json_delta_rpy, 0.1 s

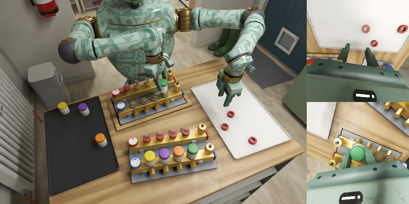R 453 86 138, 17 20 -97, 77 -64 0, 37. L 537 329 105, 0 -1 -100, 100 8 0, 47. Base. Camera 1056 15 767, -63 3 -78, 10 99 -4

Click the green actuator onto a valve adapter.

{"right": {"position": {"x": -1.0, "y": 1.3, "z": -4.6}, "grip": 0.24}, "left": {"position": {"x": 3.7, "y": 11.6, "z": -4.0}}}
